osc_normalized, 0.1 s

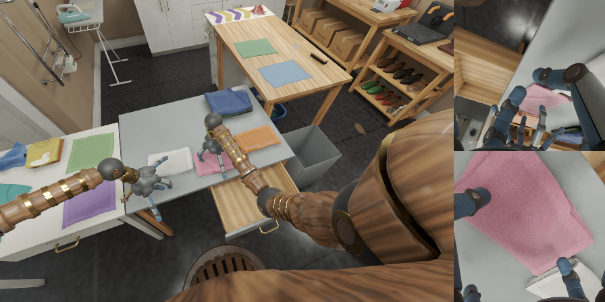R 658 -163 866, 0 0 -100, 2 100 0, 140, tips 0 -80 179, 146 0 158, 0 80 179, -145 0 158. L 534 132 929, 0 -42 -91, 34 85 -40, 20, tips 0 20 179, 144 0 159, 0 -20 179, -146 0 157. Base. Head -20 56. Camera 104 -22 1765, 52 -19 -83, -34 -94 0

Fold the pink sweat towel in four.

[0.006, -0.002, -0.051, -0.004, 0.007, -0.020, -0.43, 0.000, 0.000, 0.000, 0.000, 0.000, 0.000, 0.000, 0.000, 0.000, 0.000, 0.000, 0.000, 0.000, 0.000, 0.000, 0.000, 0.000, 0.000, 0.79, 0.000, 0.000, 0.000, 0.000, 0.000, 0.000, 0.000, 0.000, 0.000, 0.000, 0.000, 0.000, 0.000, 0.000, 0.000, 0.000, 0.000]
